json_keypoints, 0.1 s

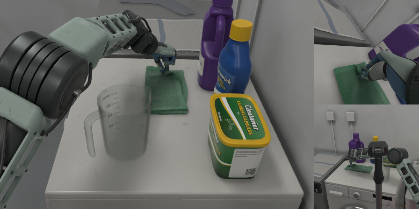R 706 674 882, 17 10 -98, 85 49 20, 0, tips 15 31 106, 16 45 106, 5 38 53, -8 35 48, -18 35 43. Camera 638 -274 1420, 4 81 -58, 100 -2 3
{"arm": {"points": [685.4, 662.0, 999.2, 697.4, 668.7, 879.6, 714.5, 678.4, 883.6], "thumb": [14.7, 31.2, 105.9], "index": [16.2, 45.5, 106.3], "middle": [5.4, 37.8, 52.9], "ring": [-8.2, 35.2, 47.7], "little": [-18.3, 34.5, 43.0]}}

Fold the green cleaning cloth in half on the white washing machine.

{"arm": {"points": [687.6, 663.0, 1000.6, 699.6, 669.7, 880.9, 716.7, 679.4, 884.9], "thumb": [13.2, 29.2, 103.9], "index": [14.1, 48.9, 105.3], "middle": [5.4, 36.2, 56.9], "ring": [-8.2, 34.7, 49.7], "little": [-17.7, 34.0, 46.0]}}
